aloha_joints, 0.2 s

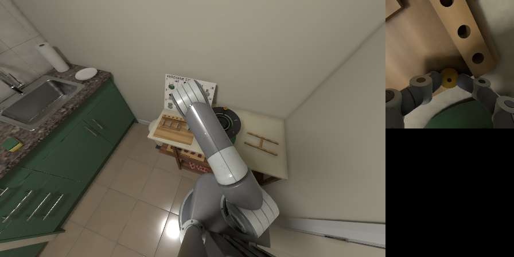R joints -48 59 -23 91 20 40 35, 573 300 832, 4 -3 -100, 82 -57 5, 19, tips 0 -23 175, 30 114 166, 0 19 177, -30 116 164. Torso joints 853. Base. Camera 8 173 1708, 53 12 -84, 23 -97 0
[-0.844, 1.036, -0.403, 1.591, 0.356, 0.702, 0.610, 0.12, 0.000, -0.023, 0.175, 0.030, 0.114, 0.166, 0.000, 0.019, 0.177, -0.030, 0.116, 0.164, 0.853, 0.000, 0.000, 0.000]

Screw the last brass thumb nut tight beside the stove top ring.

[-0.852, 1.002, -0.414, 1.608, 0.342, 0.723, 0.612, 0.02, 0.000, -0.005, 0.168, 0.030, 0.106, 0.170, 0.000, -0.008, 0.165, -0.030, 0.108, 0.169, 0.853, 0.000, 0.000, 0.000]
